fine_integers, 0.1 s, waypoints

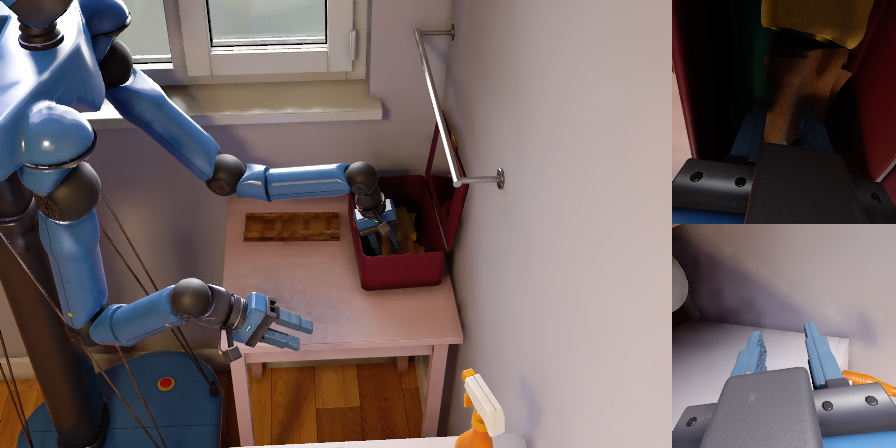R 478 -315 251, 87 1 -49, 49 0 87, 42. L 691 118 74, 30 1 -95, 95 6 30, 37. Base. Camera 495 -1392 1468, 4 75 -66, 100 -5 0
47754,-31542,25062,15705,15863,9270,4246,69137,11814,7395,20007,21210,3192,3659,0,0,0

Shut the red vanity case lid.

47692,-31488,25019,15777,15917,9219,4246,67230,11836,10302,19929,21155,3214,3659,-47,-2,2
